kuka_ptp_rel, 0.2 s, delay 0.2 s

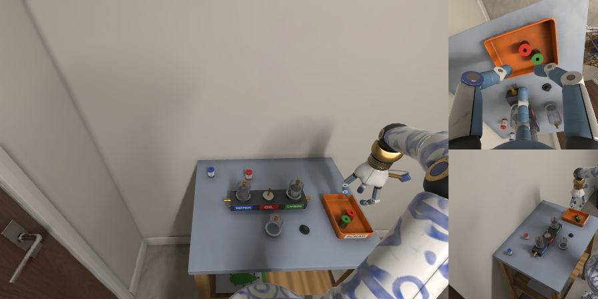R joints 58 39 30 85 -20 62 -157, 470 -324 144, 0 0 -100, -68 73 0, 39, tips 0 -27 147, 24 13 147, -24 14 147. Torso joints 576. Base. Camera 24 148 749, 76 -2 -65, -3 -100 0

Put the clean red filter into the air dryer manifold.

PTP_REL {A1 -4.34, A2 -0.10, A3 1.13, A4 -0.62, A5 -0.24, A6 0.88, A7 2.41}
